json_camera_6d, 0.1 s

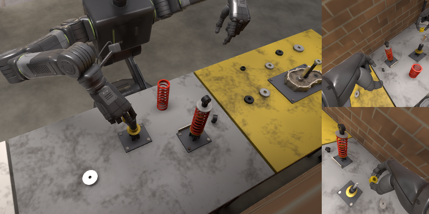R -109 27 696, 9 48 87, 70 59 -40, 18, tips 16 31 124, 24 63 125, 6 64 125, -10 42 56, -22 42 51. L 213 -250 783, -28 61 74, -25 -79 56, 33, tips 15 -14 125, 15 -79 125, 6 -44 74, -10 -40 66, -22 -39 59. Base. Camera 831, 3 -58 -81
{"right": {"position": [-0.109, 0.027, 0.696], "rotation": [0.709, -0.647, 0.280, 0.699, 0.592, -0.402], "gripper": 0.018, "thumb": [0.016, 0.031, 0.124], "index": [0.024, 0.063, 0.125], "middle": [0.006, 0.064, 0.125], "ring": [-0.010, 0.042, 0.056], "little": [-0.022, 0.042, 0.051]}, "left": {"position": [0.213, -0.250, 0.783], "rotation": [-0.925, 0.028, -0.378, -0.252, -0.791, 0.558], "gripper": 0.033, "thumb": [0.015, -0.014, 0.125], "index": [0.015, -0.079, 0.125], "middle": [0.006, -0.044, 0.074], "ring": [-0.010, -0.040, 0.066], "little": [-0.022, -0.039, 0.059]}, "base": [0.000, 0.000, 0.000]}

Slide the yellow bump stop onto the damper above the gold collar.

{"right": {"position": [-0.119, -0.005, 0.688], "rotation": [0.708, -0.648, 0.279, 0.700, 0.594, -0.396], "gripper": 0.003, "thumb": [0.017, 0.047, 0.119], "index": [0.022, 0.054, 0.122], "middle": [0.006, 0.056, 0.121], "ring": [-0.010, 0.042, 0.056], "little": [-0.021, 0.042, 0.051]}, "left": {"position": [0.212, -0.250, 0.783], "rotation": [-0.925, 0.028, -0.378, -0.252, -0.791, 0.558], "gripper": 0.033, "thumb": [0.015, -0.014, 0.124], "index": [0.015, -0.079, 0.125], "middle": [0.006, -0.044, 0.074], "ring": [-0.010, -0.040, 0.065], "little": [-0.021, -0.039, 0.059]}, "base": [0.000, 0.000, 0.000]}
